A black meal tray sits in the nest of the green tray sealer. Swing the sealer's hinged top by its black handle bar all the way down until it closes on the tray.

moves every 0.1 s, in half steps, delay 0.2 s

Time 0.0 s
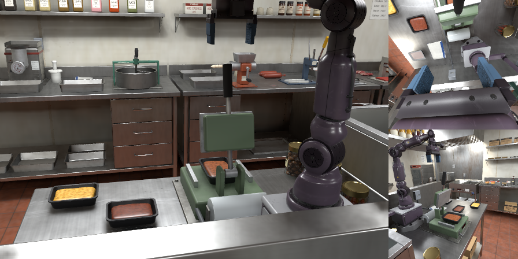C519 R525522486500600500597500522094e575502437

hold
R502510508505500502500
R505524522515500503500
R510538536525500505500
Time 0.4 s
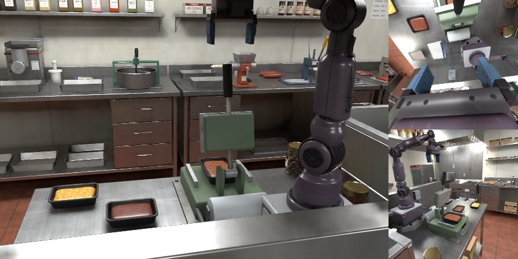C519 R525523486500600500597500522094e575502437

R512546544531500508500
R510550549534500509500
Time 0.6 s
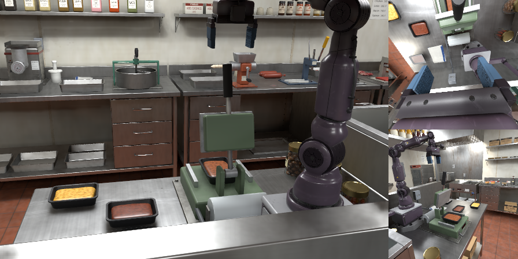C519 R525526489499600507597500522094e577502436

R508550550536500508489
R505548549536500508500
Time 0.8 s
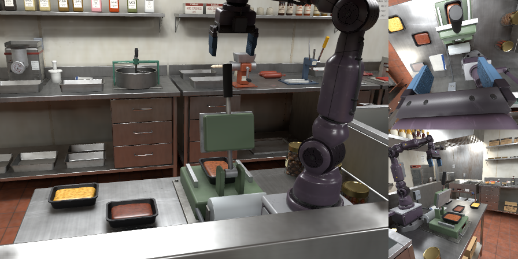C519 R527531494495598519597500522094e580502433

R503548548536500508487
R499548550534500509500
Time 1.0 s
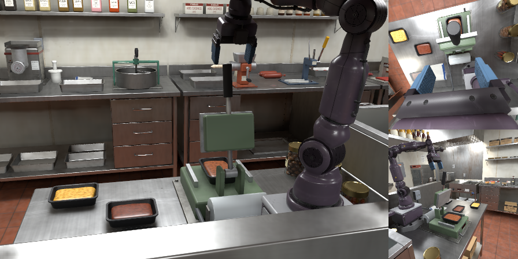C519 R527537499493594532597500523083e582502430

R497546551534500509492
R496544548533500507500
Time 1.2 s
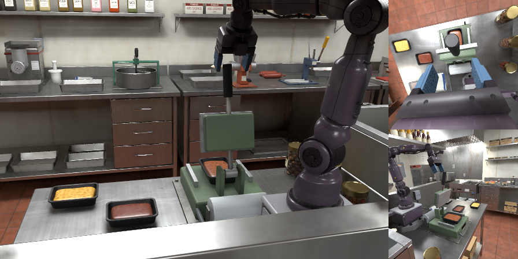C519 R528542504490589544597500523071e584503428

R495538541531500507500
R494530532522500504500
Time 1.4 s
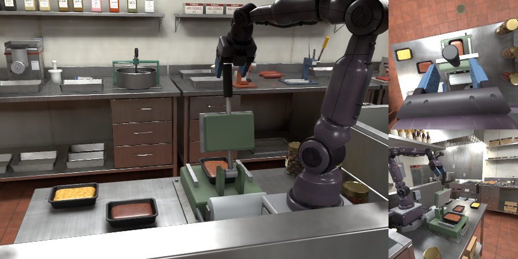C519 R527547510487583555597500522063e584503427

R495524525514500504500
R495516516508500503500
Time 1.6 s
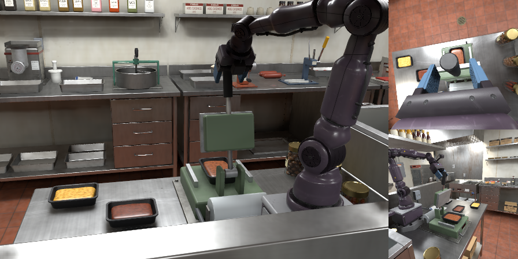C519 R527551514485576563597500523063e583503427

hold
hold
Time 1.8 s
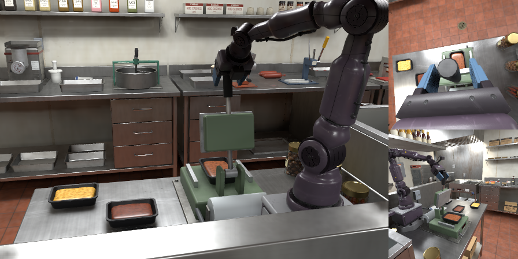C519 R526553516485573566597500523063e582503428

R500500500498500501460
R500500500498500501460
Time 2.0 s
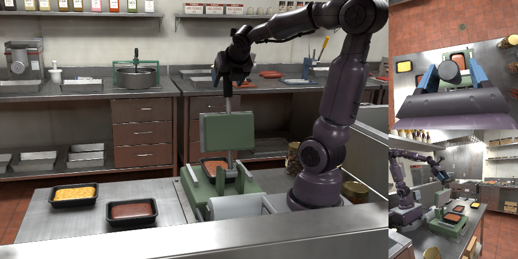C519 R526553517485573567597500523063e582503428

R500500500500500500460
R500500500500500500466
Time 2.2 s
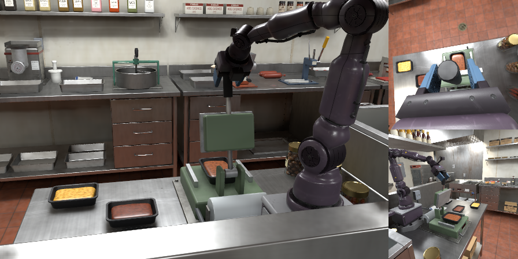C519 R526553517484573566597500523045e582503428

R500500500500500500500
R496506514497500499500
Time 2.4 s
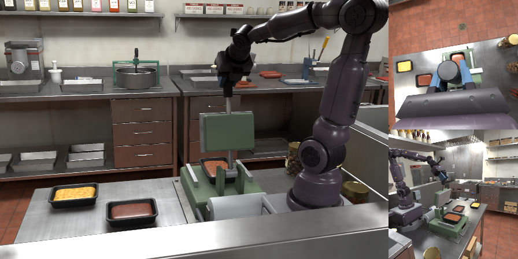C519 R526553517484573567597500523028e582503428

R491514534490500498500
R482526561482500496500
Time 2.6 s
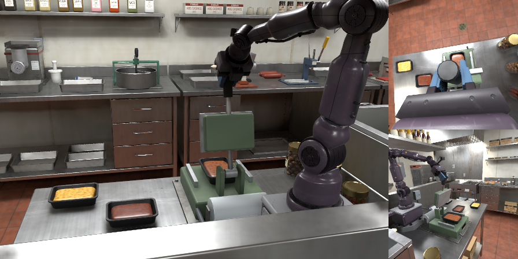C519 R526553517484573566597500523028e582503428

R478540584479500495500
R476552592477500494500
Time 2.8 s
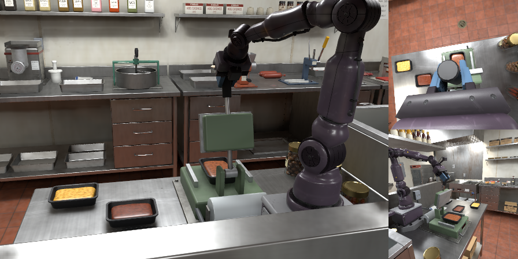C519 R525555521485577562597500523028e579502432

R476562592477500494500
R478570586477498494500
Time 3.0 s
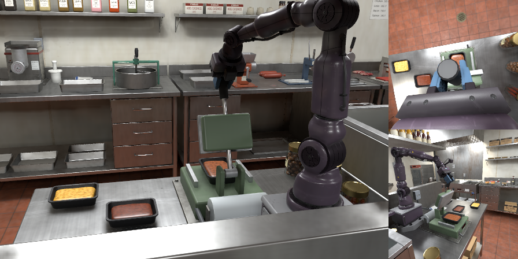C519 R523559530487583555597500522028e573502441

R478576579477498494500
R480584574477500494500
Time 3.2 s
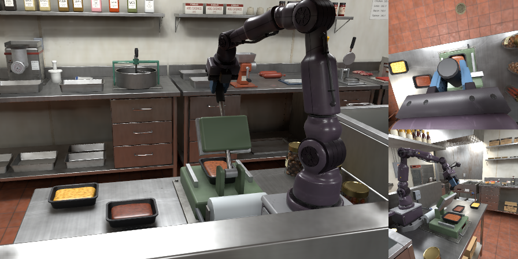C519 R521566539490588547598500522028e565504452

R482590568477500494500
R482596561475500495500
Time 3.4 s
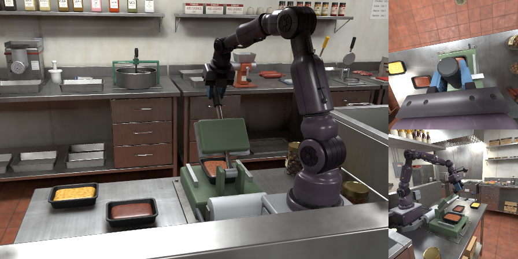C519 R519573547491592538597500523028e560508463

R485600553475498495500
R485606544475498495500
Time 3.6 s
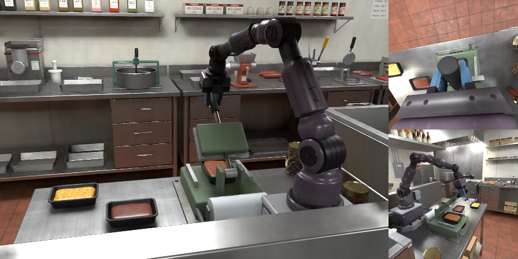C519 R518583554494596529598500522028e555514473

R487610536475498495500
R490610528477498494500
